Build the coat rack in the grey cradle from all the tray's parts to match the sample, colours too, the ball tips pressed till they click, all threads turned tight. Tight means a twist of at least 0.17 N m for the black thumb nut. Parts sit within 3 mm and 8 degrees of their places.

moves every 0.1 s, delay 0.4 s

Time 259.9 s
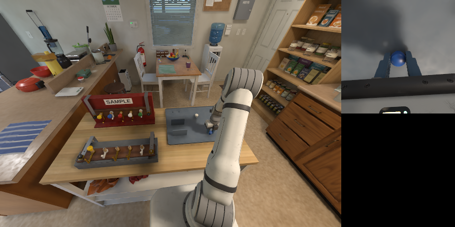C544 R575680385500600499599500511028e556547334

R478470494
R463460490
R451455487
R444456485
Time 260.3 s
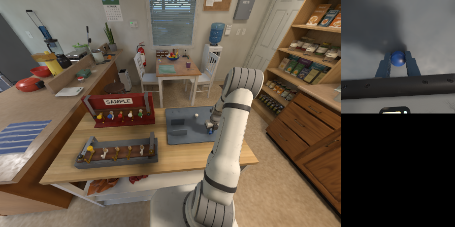C544 R575678385500600500599500511027e555546333

R439461484
R435470483
R432480482
R431489482
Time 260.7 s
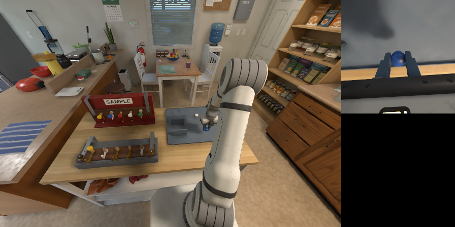C544 R564666382500600500599500511027e546535322

R430496482
R430500481500501501500
R430501482
R430501482
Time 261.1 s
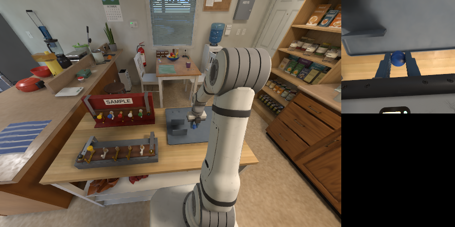C544 R535651375501600500599499511027e533526309

R430501482
R430500482
R430500482
R430501482
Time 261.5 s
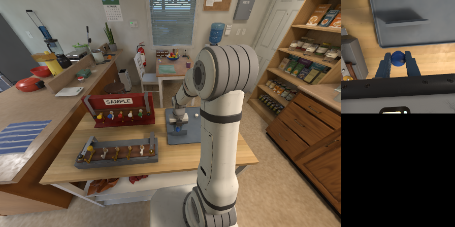C544 R510649368501600500599499510027e522525304

R429501482
R429501483
R430501482
R430501482
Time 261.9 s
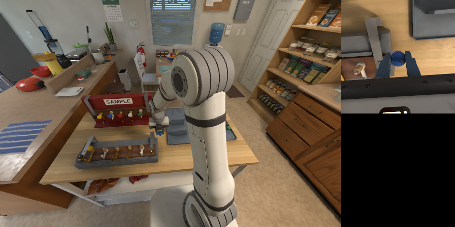C544 R479649360501600500599499510027e511526302

R429500482
R429501483499501501500
R429501483
R432502483
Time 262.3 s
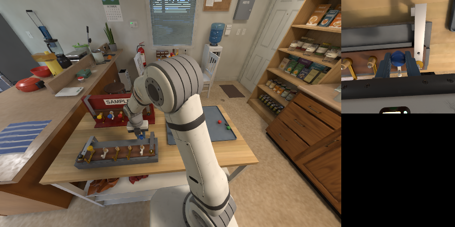C544 R450649353501600500599499510027e498530302

R437502483
R449503487
R465502492
R481501496
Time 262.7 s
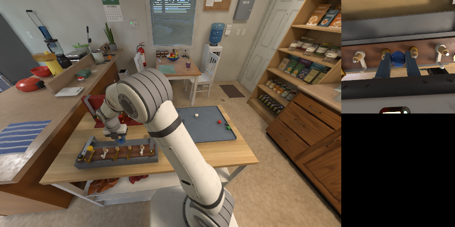C544 R421649346501600500600499509027e482537302

R492500498
hold
hold
hold
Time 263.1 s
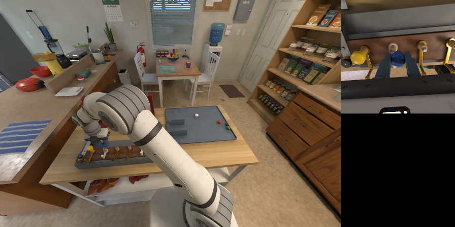C544 R402650341501600500600499509027e470546301

R501504500
R501508500
R500510500
R500510500
R500510500
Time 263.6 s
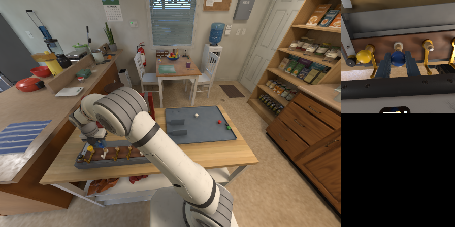C544 R398650340500600500600500509027e469547301

R501512500
R501516500500500499500
R501518500
R501522500
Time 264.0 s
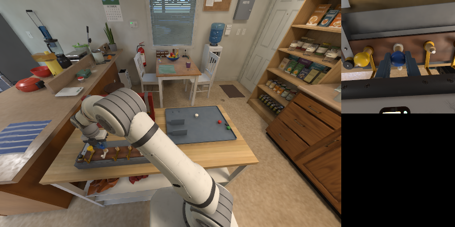C544 R398654340500600500600500509027e468548301

R501525500
R501522500
R501521500
R501516501
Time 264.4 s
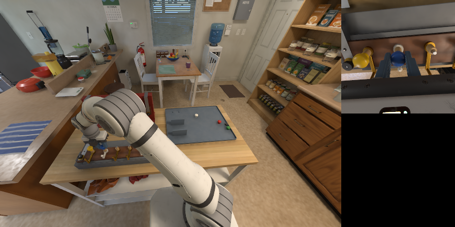C544 R397655341499600500600501509027e467549302

R501510501
R501505500
R501501500
R501499500
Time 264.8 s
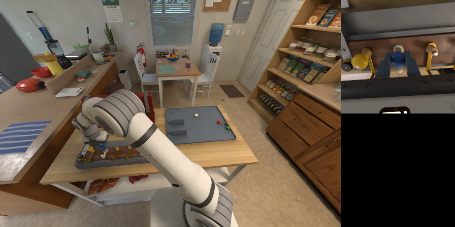C544 R397656341499600500600501509027e466549303

R501497500
hold
hold
R501497501500500500518
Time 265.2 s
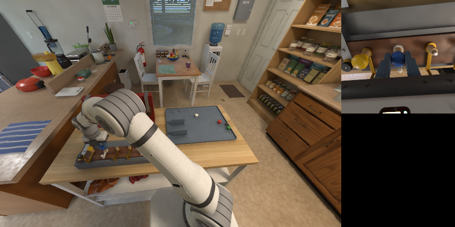C544 R398656340500600500600500509027e467548302

hold
hold
hold
hold
hold
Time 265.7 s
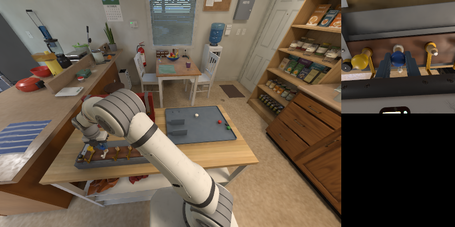C544 R398656340500600500600500509027e468549302

R500498499
R500493499
R500487500
R501482500
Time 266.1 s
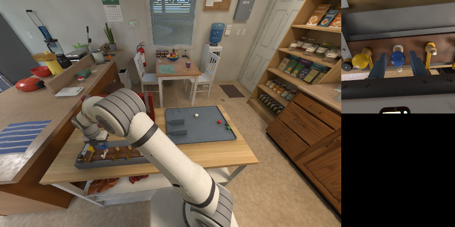C544 R398655340500600500600500509045e468548302

R507483502
R518488506
R534494513
R550498519
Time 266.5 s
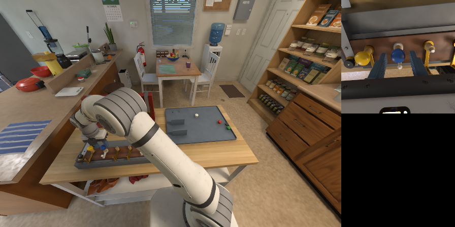C544 R398651340500600500600500509045e468547301

R562499522
R567499524
R569499525
R569500525
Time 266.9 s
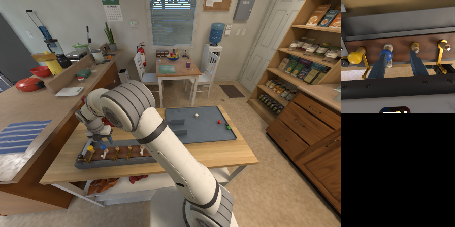C544 R408647344500600500600500509045e474542301

R569500525
R569500525
R569500525
R569500525500499499500
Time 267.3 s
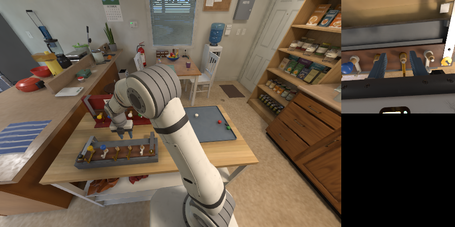C544 R436647353500600499600500509045e489534303

R569500525
R570500525
R570499526501500499500
R569499526
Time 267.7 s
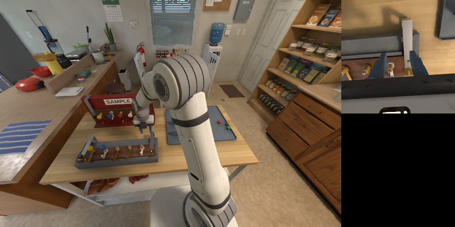C544 R464647363499600499600501509045e503529305

R569500526
R569501526
R570500526
R570500526
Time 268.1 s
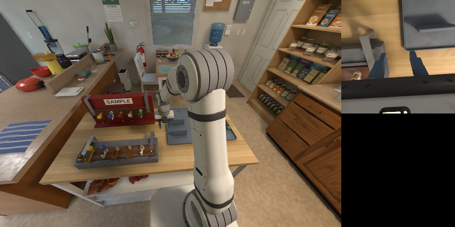C544 R492647373499600499599501510045e515527308

R569500526
R569500526
R570501526500499499500
R570505526
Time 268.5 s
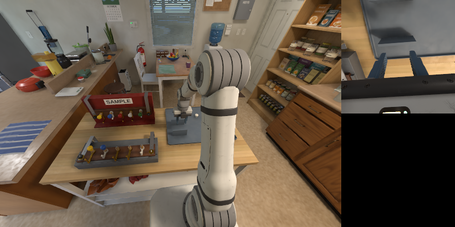C544 R521647384499600499599501510045e526528312

R570512526
R569520526
R567528526
R565535525
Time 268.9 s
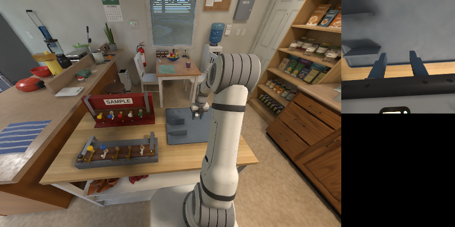C544 R549647394499600499599501511045e537532319

R562537524
R560534523
R550526519
R535518514
